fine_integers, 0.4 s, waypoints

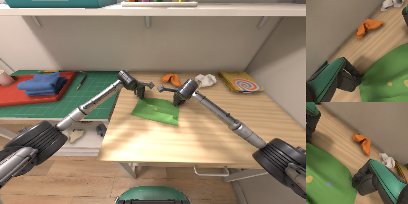R 574 -133 15, 1 0 -100, 98 -18 1, 0, tips 15 34 124, 20 46 124, 3 47 125, -13 47 121, -28 49 109. L 629 70 15, 0 -1 -100, -97 24 -1, 0, tips 14 -38 124, 20 -49 125, 5 -48 124, -13 -47 121, -27 -49 109. Base. Head 0 36. Camera 168 0 457, 68 0 -73, 0 -100 0
57366,-13252,1460,24034,20117,166,0,1499,3389,12367,2025,4614,12419,266,4686,12460,-1283,4693,12116,-2784,4868,10876,62856,7004,1452,19301,-24780,111,0,1372,-3768,12372,2021,-4908,12521,547,-4793,12439,-1293,-4748,12122,-2724,-4937,10945,0,0,0,9,6280

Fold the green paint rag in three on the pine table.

56952,-13201,2035,23911,20007,457,0,1899,6531,11018,1877,3102,11675,482,3838,12032,-1283,4686,12117,-2770,4855,10870,62432,7165,1854,19470,-24986,246,0,1833,-6733,10973,1889,-3140,11668,521,-4033,12051,-1289,-4729,12113,-2716,-4932,10945,-3,8,1,9,6274
